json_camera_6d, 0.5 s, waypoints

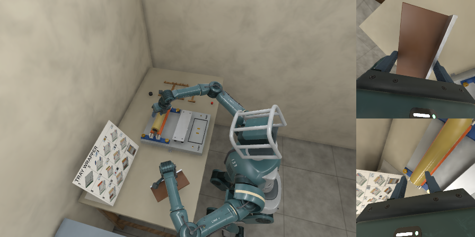R -136 -27 1456, -36 49 79, 82 -23 52, 48. L -45 365 1224, 4 62 78, -50 -67 55, 90. Base. Camera 1334, -5 -62 -78
{"right": {"position": [-0.136, -0.027, 1.456], "rotation": [-0.443, -0.838, 0.318, 0.819, -0.234, 0.524], "gripper": 0.048}, "left": {"position": [-0.045, 0.365, 1.224], "rotation": [-0.866, 0.412, -0.283, -0.499, -0.666, 0.555], "gripper": 0.090}, "base": [0.000, 0.000, 0.000]}

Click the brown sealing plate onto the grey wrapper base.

{"right": {"position": [-0.135, -0.027, 1.456], "rotation": [-0.443, -0.838, 0.318, 0.819, -0.234, 0.524], "gripper": 0.048}, "left": {"position": [-0.046, 0.364, 1.223], "rotation": [-0.871, 0.405, -0.277, -0.489, -0.668, 0.561], "gripper": 0.080}, "base": [0.003, -0.019, 0.000]}
